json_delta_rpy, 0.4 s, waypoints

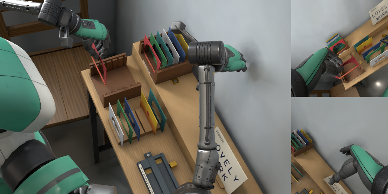R 552 -215 357, 0 0 -100, 100 0 0, 96, tips 15 -12 123, 21 106 124, 4 106 125, -13 107 122, -28 104 102. L 424 111 205, 2 -13 -99, -91 41 -7, 0, tips 15 -39 124, 21 -54 126, 4 -53 125, -13 -50 122, -28 -50 109. Camera -35 -508 1254, 38 34 -86, 74 -66 7

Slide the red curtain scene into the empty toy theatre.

{"right": {"position": {"x": -0.2, "y": 0.1, "z": 0.0}}, "left": {"position": {"x": -0.7, "y": 1.4, "z": -50.0}, "rotation": {"roll": -0.8, "pitch": -1.7, "yaw": -1.0}, "thumb": {"thumb_x": -0.1, "thumb_y": -2.5, "thumb_z": -0.8}, "index": {"index_x": -0.1, "index_y": 1.5, "index_z": -0.4}, "middle": {"middle_x": 0.0, "middle_y": 0.8, "middle_z": 0.5}, "ring": {"ring_x": -0.4, "ring_y": -0.2, "ring_z": -0.1}, "little": {"little_x": 0.1, "little_y": 0.0, "little_z": 0.0}}}
